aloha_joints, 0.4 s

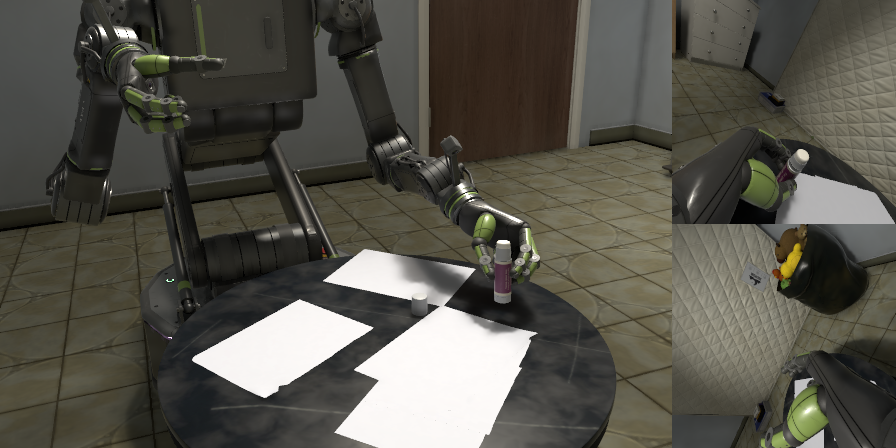R joints 22 18 -8 136 21 -79 121, 502 -132 755, 61 79 -3, 70 -56 -44, 85, tips 15 -4 124, 24 94 126, 6 98 125, -10 40 66, -21 39 60. L joints 6 13 -6 96 -11 -37 101, 590 255 470, 75 -47 -46, -51 -86 3, 16, tips 15 -31 124, 25 -60 125, 8 -62 125, -10 -40 57, -21 -40 52. Torso joints 60. Camera 1306 -210 869, -89 28 -35, 31 95 -5
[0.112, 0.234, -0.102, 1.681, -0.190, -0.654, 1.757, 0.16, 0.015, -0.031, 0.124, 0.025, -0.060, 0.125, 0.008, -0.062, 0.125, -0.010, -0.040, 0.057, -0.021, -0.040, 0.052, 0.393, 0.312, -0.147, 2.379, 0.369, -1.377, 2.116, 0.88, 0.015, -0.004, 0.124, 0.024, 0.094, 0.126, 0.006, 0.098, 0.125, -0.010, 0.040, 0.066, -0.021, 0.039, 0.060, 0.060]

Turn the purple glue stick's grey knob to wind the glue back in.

[0.129, 0.259, -0.099, 1.944, 0.119, -0.995, 1.802, 0.01, 0.019, -0.064, 0.108, 0.021, -0.042, 0.118, 0.005, -0.046, 0.117, -0.010, -0.041, 0.057, -0.021, -0.042, 0.051, 0.252, 0.262, -0.120, 2.396, 0.495, -1.331, 2.155, 0.53, 0.015, 0.015, 0.124, 0.024, 0.078, 0.126, 0.006, 0.079, 0.125, -0.010, 0.040, 0.066, -0.021, 0.039, 0.060, 0.060]
